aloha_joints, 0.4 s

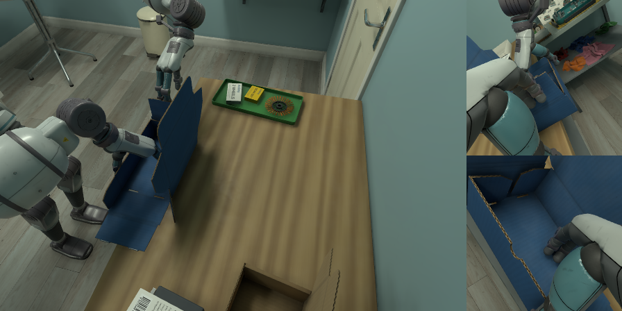R joints 65 38 -66 116 37 -80 41, 591 -44 833, -15 -12 -98, 88 43 -19, 99, tips 21 -2 153, 29 119 154, 6 117 154. L joints 79 62 -71 102 117 -59 -68, 609 217 922, -1 -18 -98, 3 98 -18, 86, tips 22 -7 153, 30 -113 155, 6 -114 155. Torso joints 496. Base. Camera 972 -471 1529, -14 61 -78, 97 23 0
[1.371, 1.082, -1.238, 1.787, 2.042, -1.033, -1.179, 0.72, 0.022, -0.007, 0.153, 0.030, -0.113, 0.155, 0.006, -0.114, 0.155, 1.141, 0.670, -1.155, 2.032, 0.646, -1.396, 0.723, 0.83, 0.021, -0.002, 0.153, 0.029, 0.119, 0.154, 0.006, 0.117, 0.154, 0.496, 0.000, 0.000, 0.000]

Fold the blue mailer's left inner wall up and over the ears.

[1.330, 1.056, -1.215, 1.772, 2.148, -0.980, -1.258, 0.45, 0.022, -0.023, 0.153, 0.030, -0.095, 0.155, 0.006, -0.097, 0.154, 1.150, 0.659, -1.163, 2.008, 0.670, -1.424, 0.712, 0.81, 0.021, 0.000, 0.153, 0.030, 0.114, 0.155, 0.006, 0.117, 0.154, 0.494, 0.000, 0.000, 0.000]
